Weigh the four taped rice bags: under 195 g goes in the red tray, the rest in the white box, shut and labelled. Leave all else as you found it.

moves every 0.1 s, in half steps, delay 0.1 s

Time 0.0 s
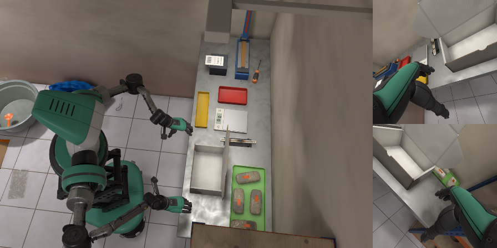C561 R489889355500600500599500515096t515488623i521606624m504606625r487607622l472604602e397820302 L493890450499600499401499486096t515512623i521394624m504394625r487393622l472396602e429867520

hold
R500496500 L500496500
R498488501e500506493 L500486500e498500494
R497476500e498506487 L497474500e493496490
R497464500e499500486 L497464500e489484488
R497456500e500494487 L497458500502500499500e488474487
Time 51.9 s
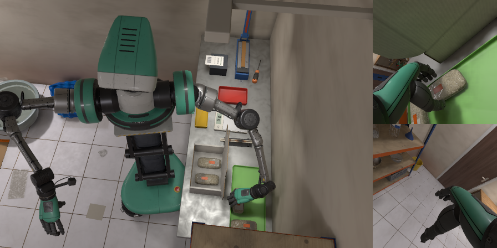C561 R376830327500600500510500401096t515488623i521606624m504606625r487607622l472604602e326768421 L569913368502599489599497490061t515491624i521415626m504415626r488414622l473413609e568817431

L514512499t500492500i500503500m500502500
L513508498t500499500i500501500m500501500
L509514498t500496499i500505500m500502499r500505500l500504500
Lt500503500i500502500m500501500r500500499l499500500
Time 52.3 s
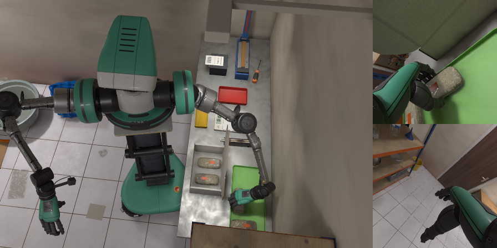C561 R376830327501600500510500401096t515488623i521606624m504606625r487607622l472604602e325768421 L570915368502599489599497490056t515487624i521416625m504416626r488417622l473415609e566820428

Lr500499500l500499500
hold
Lt500497500m500503500r500503500l500504500
Lt500495500i500501500m500505500r500505500l500506500
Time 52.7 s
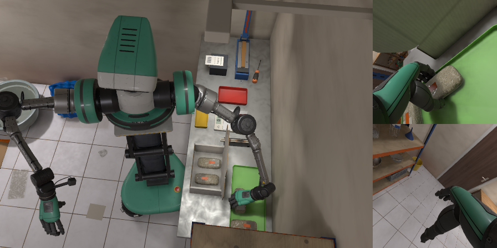C561 R376830327501600500510500401096t515488623i521606624m504606625r487607622l472604602e326768421 L571916367502599489599497490057t515489624i521416625m504417626r488417622l473415609e566820428

Lt500495500i500499500m500505500r500505500l500505500
Lt500497500i500502500m500501500
Lt500491499i500505500m501502499r500501500
Lt500486499i500508500m501503499r500502500
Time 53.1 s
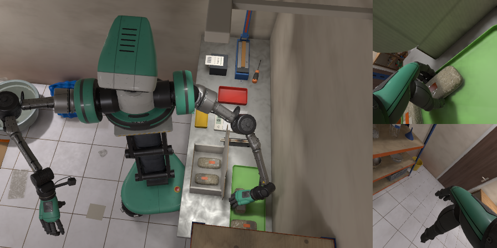C561 R376830327500600500510500401096t515488623i521606624m504606625r487607622l472604602e326768421 L571916367502599489599497490053t515486624i521418625m504419626r488421622l473421609e566820428

Lt500486498m500504499
Lt501485498i500508499m500506499l500502500
Li500508499r500503499
Lm500506499
Lt500486498
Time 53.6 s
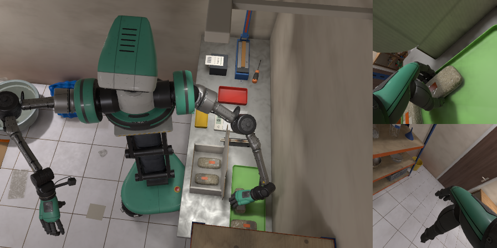C561 R376830327500600500510500401096t515488623i521606624m504606625r487607622l472604602e326768421 L571916367502599489599497490050t516485624i521419625m504420625r488422621l472423609e566820428

hold
L500488500
L500468500
L500446503500496500500
L499428506500492500500
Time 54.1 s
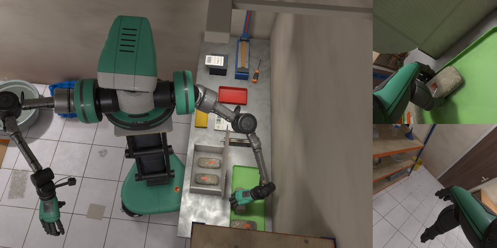C561 R376830327500600500510500401096t515488623i521606624m504606625r487607622l472604602e326768421 L571912367502599489599497490050t516485624i521419625m504420625r488422621l472423609e568816431

L500426510501480502500
L498432514503462500500
L500446520506446501500
L505454526506438501500
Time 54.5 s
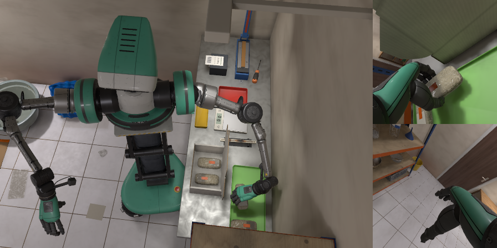C561 R376830327501600500510500401096t515488623i521606624m504606625r487607622l472604602e326768421 L571899369505599491600496509050t516485624i521419625m504420625r488422621l472423609e574805442

L511460527506436501500
L515464529507434500500
L517468530507434500500
L519472531506434498500
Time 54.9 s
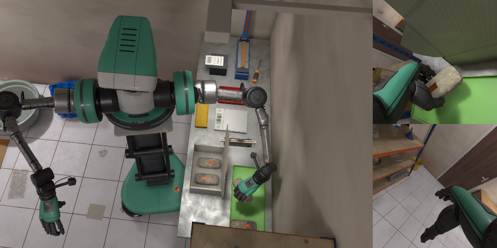C561 R376830327500600500510500401096t515488623i521606624m504606625r487607622l472604602e326768421 L573891375508600498586494551050t516485624i521419625m504420625r488422621l472423609e577792453

L521478534506436495500
L526480538506436495500
L531484544508438494500
L536490551510440493500e490444523
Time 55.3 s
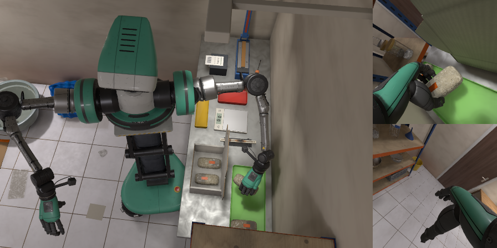C561 R376830327500600500510500401096t515488623i521606624m504606625r487607622l472604602e326768421 L579886383510599508551488585050t516485624i521419625m504420625r488422621l472423609e576779460

L538496554510444490500
L539502558513450490500
L539506561516458491500
L537512565520466490500t499486498
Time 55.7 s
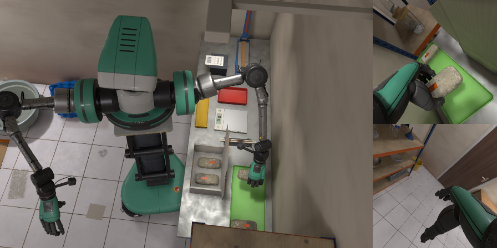C561 R376830327500600500510500401096t515488623i521606624m504606625r487607622l472604602e326768421 L586887396512597520517478596050t516485624i521419625m504420625r488422621l472423609e573768459

L533518570522474489500
L530522575522480486500
L525526586520488483500
L523532603514498482500e481480409
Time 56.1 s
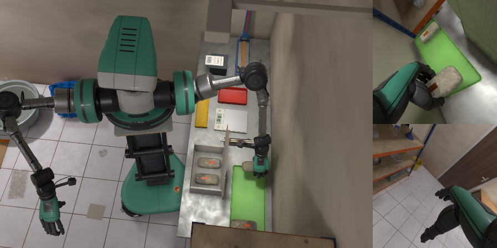C561 R376830327500600500510500401096t515488623i521606624m504606625r487607622l472604602e326768421 L592890409516593534502465594050t515485624i521419625m504420625r488422621l472423609e570759442

L523530620506508481500e497504470
L523520633496516478500e509512521
L509512638487522482500e511514534
L487508635480528490500e513520538
